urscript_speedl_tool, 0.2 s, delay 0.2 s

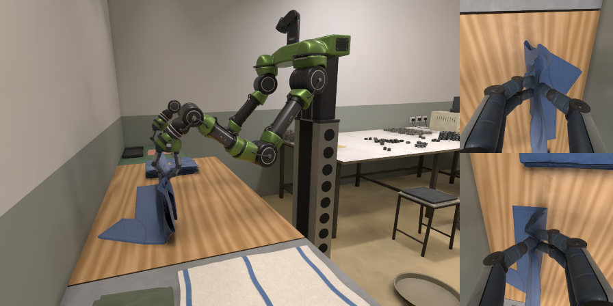R -411 283 1472, -13 99 -5, 89 14 43, 0, tips 0 -7 142, 12 6 144, -12 7 144. L -235 283 902, -13 99 -4, -98 -14 -14, 1, tips 0 10 143, 12 -9 144, -12 -9 144. Base. Camera 1308, -1 22 97, 100 2 0

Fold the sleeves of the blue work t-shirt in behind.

speedl(in_tool([0.001, 0.020, 0.000, 0.04, 0.04, 0.00]), a=5) # right
rq_move(255) # right
set_thumb([0.000, 0.000, 0.000]) # right
set_index([0.000, 0.000, 0.000]) # right
set_middle([0.000, 0.000, 0.000]) # right
speedl(in_tool([-0.003, -0.015, 0.004, -0.02, 0.01, 0.00]), a=5) # left
rq_move(255) # left
set_thumb([0.000, 0.000, 0.000]) # left
set_index([0.000, 0.000, 0.000]) # left
set_middle([0.000, 0.000, 0.000]) # left
set_base([0.000, 0.000, 0.00])
